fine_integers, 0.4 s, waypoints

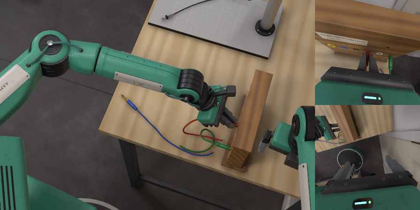R 429 -480 373, 0 0 -100, 0 -100 0, 110. L 573 -332 100, 7 -66 -75, -100 -10 0, 10. Base. Camera 55 -343 1333, 36 17 -92, 42 -91 -1
42900,-47968,37263,-31395,-6,36,11000,57305,-33183,9970,18938,-17248,7251,1011,0,0,0

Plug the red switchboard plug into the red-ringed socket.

42846,-47927,37309,-31385,-8,34,11000,57207,-33031,10042,18904,-17231,7309,2812,-20,46,10
